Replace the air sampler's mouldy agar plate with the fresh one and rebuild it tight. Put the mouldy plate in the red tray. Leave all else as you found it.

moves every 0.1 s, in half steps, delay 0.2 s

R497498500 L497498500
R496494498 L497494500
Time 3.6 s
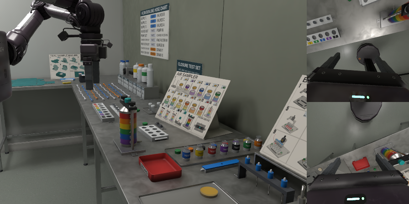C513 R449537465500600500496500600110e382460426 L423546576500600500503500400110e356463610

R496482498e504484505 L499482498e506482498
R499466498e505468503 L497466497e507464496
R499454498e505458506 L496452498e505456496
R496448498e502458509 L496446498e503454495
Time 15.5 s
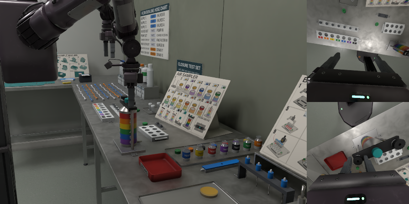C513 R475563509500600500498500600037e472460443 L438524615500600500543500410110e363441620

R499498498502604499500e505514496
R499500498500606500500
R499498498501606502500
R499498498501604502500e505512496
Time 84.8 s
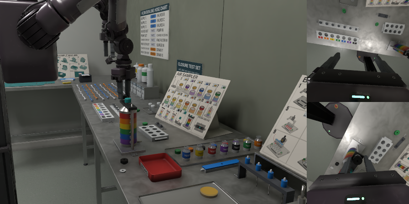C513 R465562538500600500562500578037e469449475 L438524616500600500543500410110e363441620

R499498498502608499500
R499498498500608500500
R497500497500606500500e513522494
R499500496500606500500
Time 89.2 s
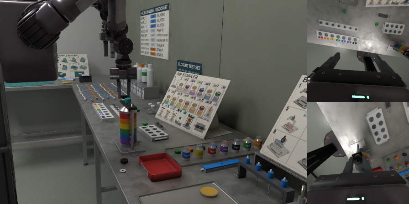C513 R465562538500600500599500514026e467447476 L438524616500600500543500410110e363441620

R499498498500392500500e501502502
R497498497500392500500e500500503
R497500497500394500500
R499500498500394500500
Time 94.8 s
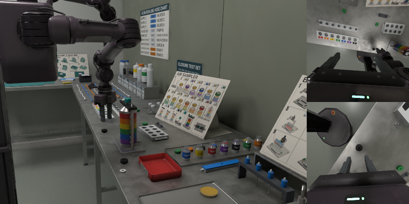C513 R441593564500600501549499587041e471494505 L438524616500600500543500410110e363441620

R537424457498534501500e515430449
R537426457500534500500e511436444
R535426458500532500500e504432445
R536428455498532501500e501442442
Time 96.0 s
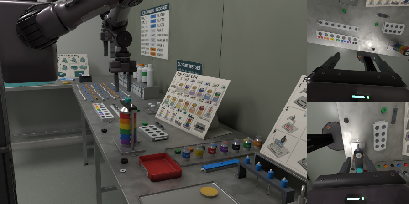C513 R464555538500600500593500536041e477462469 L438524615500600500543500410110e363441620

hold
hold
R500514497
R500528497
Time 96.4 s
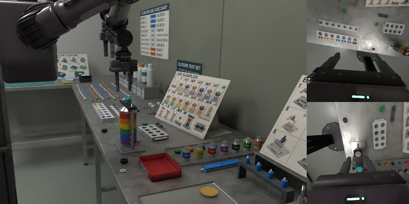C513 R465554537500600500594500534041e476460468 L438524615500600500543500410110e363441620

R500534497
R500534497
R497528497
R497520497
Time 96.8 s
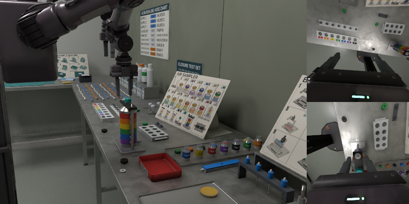C513 R465560537500600500594500534041e477463469 L438524615500600500543500410110e363441620

R497510497
hold
hold
R500498497500500500460
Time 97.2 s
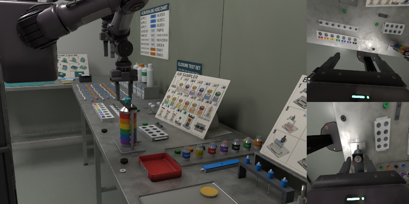C513 R465564537500600500594500534041e478465470 L438524615500600500543500410110e363441620

hold
hold
R497500497
hold
hold
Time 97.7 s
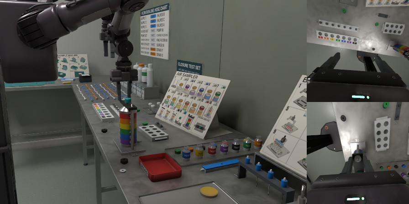C513 R465564537500600500594500534024e478465470 L438524615500600500543500410110e363441620

hold
hold
R499480498
R497464503
R489468522
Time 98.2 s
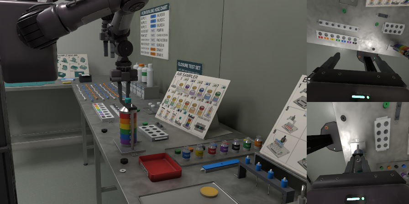C513 R465564537500600500594500534020e478465470 L438524615500600500543500410110e363441620

R478486546
R475522562
R474554566
R475570562
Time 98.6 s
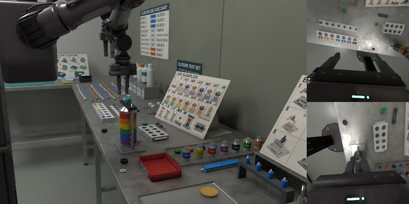C513 R463559543500600500594500534020e477463475 L438524615500600500543500409110e363441620

R478574555
R477576550
R475574552
R476574553
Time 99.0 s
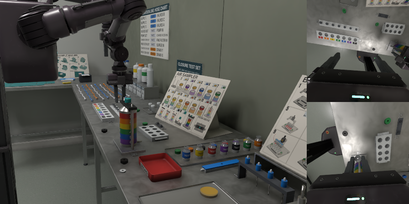C513 R458573557500600499594501534020e475472492 L438524616500600500543500410110e363441620

R478576555
R478576555
R481572552
R485560541e464556545
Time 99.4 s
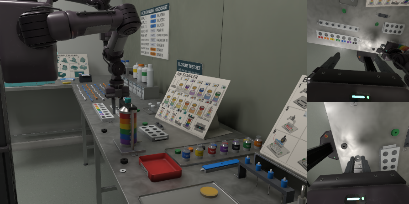C513 R453590570500600499594501534020e469484507 L438524615500600500543500410110e363441620

R487548529e472552528
R493534514e483542514
R497522503e491530508
R498518501e491522505
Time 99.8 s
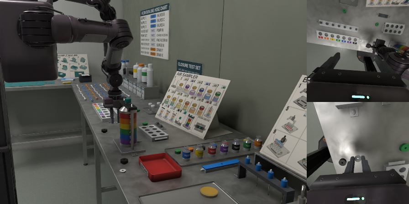C513 R449604580500600500594500534020e462496517 L438524616500600500543500410110e363440620

R498518501e491526505
R499518498e494526499
R497516497e494524502
R497508497
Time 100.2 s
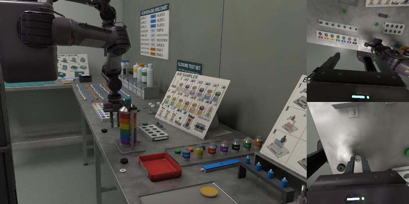C513 R449610581500600500594500534020e460502518 L438524615500600500543500410110e363441620

R500502497
hold
hold
R499500496500500500521
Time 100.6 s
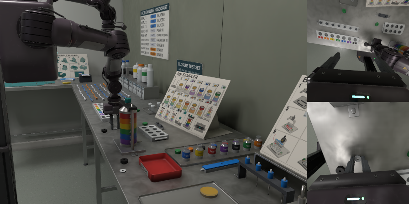C513 R448612581500600500594500534020e460505518 L438524616500600500543500410110e363441620

hold
hold
hold
hold
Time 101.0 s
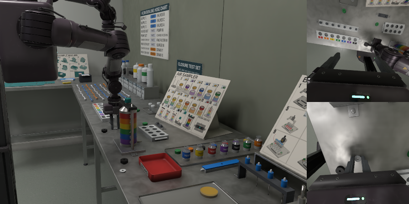C513 R448612581500600500594500534020e460505518 L438524616500600500543500410110e363441620

hold
hold
hold
R500478497
R501454494502500499540
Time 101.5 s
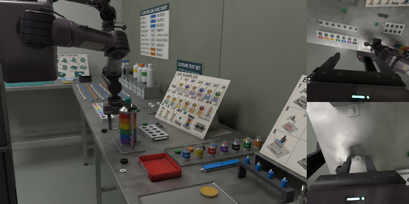C513 R448612581500600500594500534041e460505518 L438524616500600500543500410110e363441620

R506432479502500499540
R511418463500500500540
R518416446498500501540
R522420435498500501534
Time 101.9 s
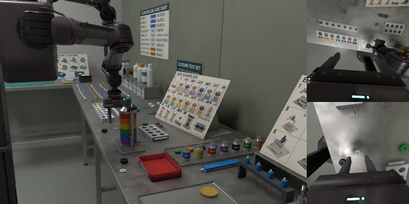C513 R450601578501600501594499534049e464499515 L438524616500600500543500410110e363441620

R524420431
R522420433e529432437
R522420433e520426437
R524420431500498500500e512426433
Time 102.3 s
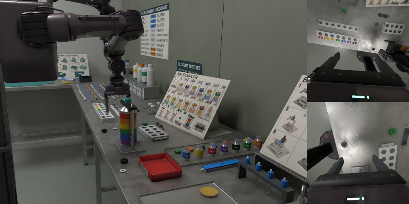C513 R455583565500600500594500534090e474487501 L438524615500600500543500409110e363441620

R523422430e507428427
R524424428e505442424
R528438420e504458417
R531454412e495454411
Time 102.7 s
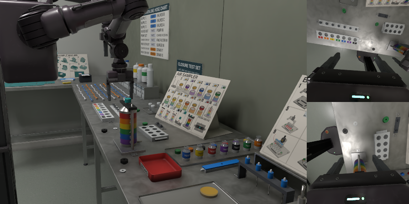C513 R460565550501600501594499535090e477470485 L438524616500600500543500410110e363441620

R533472408e490464410
R530484413
R522490433
R514494455
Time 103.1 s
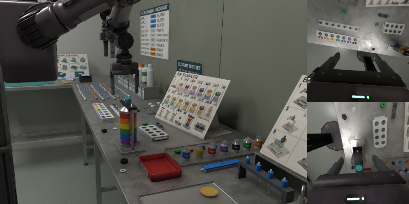C513 R467556532500600501594499535090e477461464 L438524615500600500543500409110e363441620

R507498476
hold
hold
hold
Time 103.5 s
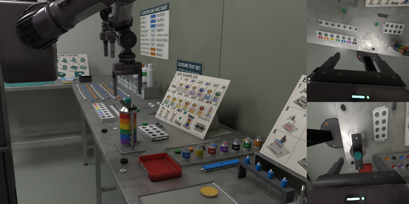C513 R470555523500600501594500535090e476461453 L438524615500600500543500410110e363441620

hold
hold
R499518498
R499538498
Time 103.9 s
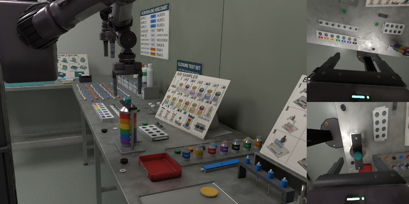C513 R470555523500600500594500535090e476461453 L438524615500600500543500410110e363441620

R500560500
R500574500
R499568498
R497552497e508522519
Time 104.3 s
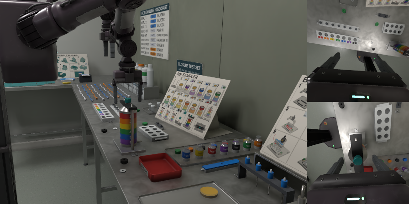C513 R470566524500600500594500535090e478465456 L438524615500600500543500410110e363441620

R497536497
R497524497
R497512500
hold
